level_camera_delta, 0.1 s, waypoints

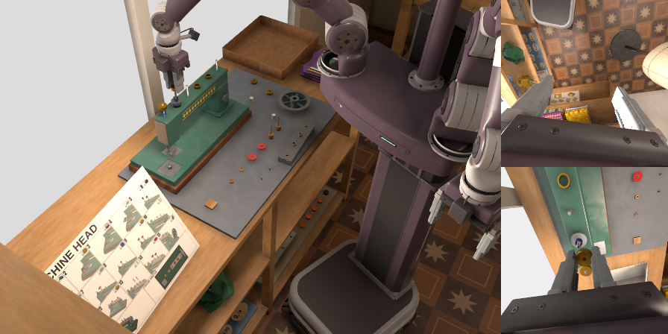R -228 929 1189, 0 100 1, 82 1 -58, 24. L 387 799 567, 0 100 0, 61 0 -79, 94. Base. Camera 1230, -1 73 68, 100 1 0

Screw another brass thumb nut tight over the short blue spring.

R488512500500496501476 B500500500
